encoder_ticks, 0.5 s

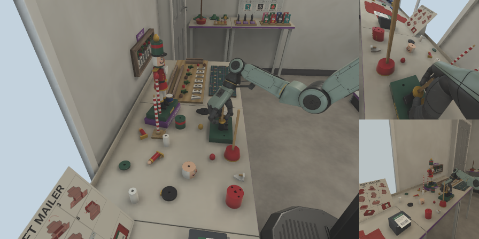R joints 35 26 72 34 -94 -70, 582 -217 75, -13 4 -99, 75 65 -7, 23, tips 22 27 129, 22 85 130, 8 53 88, -13 48 79. Torso joints 732. Base. Camera 584 652 739, 18 -77 -61, -98 -20 -3
2451,2341,2871,2430,973,1250,23,22,27,129,22,85,130,8,53,88,-13,48,79,732,0,0,2048

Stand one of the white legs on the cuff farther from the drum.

2449,2358,2931,2435,910,1296,22,22,27,129,22,85,131,8,52,89,-13,48,79,732,0,0,2048
